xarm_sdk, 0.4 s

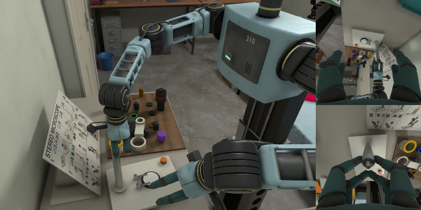R 536 13 226, -1 -1 -100, -11 -99 1, 19, tips 18 -18 130, 19 17 131, -19 5 126, -19 -5 126. L 444 275 347, 6 -54 -84, 99 12 0, 112, tips 19 66 131, 19 -66 131, -19 -66 131, -19 66 131. Base. Camera 623 567 811, -29 -75 -59, -93 36 1
right.set_servo_cartesian([536.3, 13.3, 225.6, 179.5, 0.4, -6.2])
right.set_gripper_position(143)
right.move_thumb(18.3, -17.9, 130.0)
right.move_index(18.6, 17.1, 131.1)
right.move_middle(-18.6, 4.5, 125.5)
right.move_ring(-18.6, -4.8, 125.8)
left.set_servo_cartesian([443.5, 274.6, 347.0, -179.8, 33.1, 96.7])
left.set_gripper_position(850)
left.move_thumb(18.6, 66.1, 131.0)
left.move_index(18.6, -66.1, 131.1)
left.move_middle(-18.6, -66.1, 131.1)
left.move_ring(-18.6, 66.1, 131.0)
base.move(0.0, 0.0, 0.0)

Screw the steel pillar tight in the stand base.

right.set_servo_cartesian([549.3, 29.3, 226.7, 179.7, 0.0, -70.2])
right.set_gripper_position(31)
right.move_thumb(18.5, 14.6, 111.3)
right.move_index(18.6, -27.4, 97.0)
right.move_middle(-18.6, -24.7, 101.4)
right.move_ring(-18.6, 25.7, 101.9)
left.set_servo_cartesian([443.7, 274.6, 346.9, -179.8, 33.1, 96.7])
base.move(-0.2, -0.1, 0.0)
